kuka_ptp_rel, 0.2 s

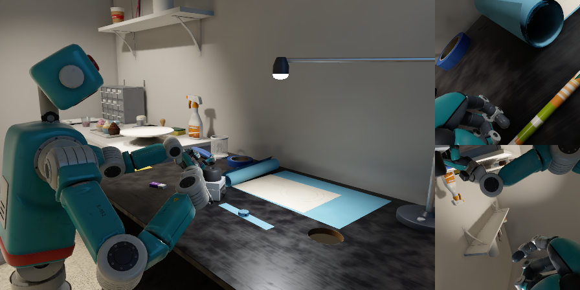R joints 7 50 11 122 -39 31 4, 378 -169 188, 89 21 40, -23 97 0, 34, tips 10 1 73, 10 61 74, 4 29 49, -6 27 43, -14 26 39. L joints 69 6 -32 54 18 -70 37, 535 80 6, 3 -15 -99, -98 -19 0, 13, tips 11 -14 73, 11 -47 73, 4 -29 49, -6 -27 43, -14 -26 39. Torso joints 204. Camera -120 -825 393, 62 75 -22, 77 -64 0

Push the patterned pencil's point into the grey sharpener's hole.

R: GRIP(34.1)
L: PTP_REL {A1 -0.50, A2 -0.09, A3 -0.08, A4 -0.74, A5 -0.18, A6 1.15, A7 -0.04}
L: GRIP(13.1)
